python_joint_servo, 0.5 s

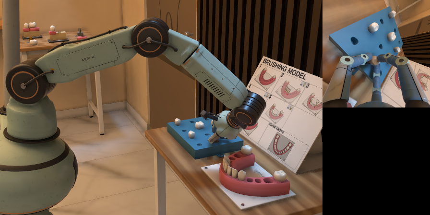R joints 26 58 68 -133 -81 101, 544 -91 64, 0 76 -64, 86 32 38, 18, tips 0 -19 145, 10 6 143, -16 11 145. Torso joints 281. Base. Camera -80 -1207 658, 33 87 -36, 93 -36 -2
arm.servo_j([0.457, 1.011, 1.186, -2.318, -1.407, 1.754])
arm.gripper.move(0.018)
arm.move_thumb(0.000, -0.019, 0.145)
arm.move_index(0.010, 0.006, 0.143)
arm.move_middle(-0.016, 0.011, 0.145)
torso.move(0.281)
base.move(0.000, 0.000, 0.000)

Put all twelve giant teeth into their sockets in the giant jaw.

arm.servo_j([0.506, 0.849, 1.368, -2.236, -1.330, 1.808])
arm.gripper.move(0.004)
arm.move_thumb(0.000, -0.016, 0.145)
arm.move_index(0.012, 0.007, 0.144)
arm.move_middle(-0.014, 0.005, 0.144)
